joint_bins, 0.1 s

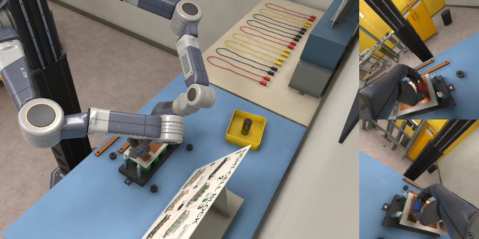R joints 15 68 -91 53 105 -100 -130, 436 -80 112, -4 5 -100, -98 20 5, 18, tips 16 30 124, 24 68 126, 6 59 124, -10 43 56, -22 42 51. L joints 8 72 -97 49 110 -98 -129, 436 55 112, -4 0 -100, 99 16 -4, 19, tips 15 -30 124, 24 -67 126, 6 -62 124, -10 -43 56, -22 -41 51. Torso joints 722. Base. Camera 829 -519 889, -34 59 -73, 83 55 5

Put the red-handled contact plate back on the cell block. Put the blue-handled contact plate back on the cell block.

128 127 128 127 127 129 127 7 128 128 128 128 128 128 128 128 128 128 128 128 128 128 128 128 127 128 127 127 129 127 11 128 128 128 128 128 128 128 128 128 128 128 128 128 128 128 128 128 128 128
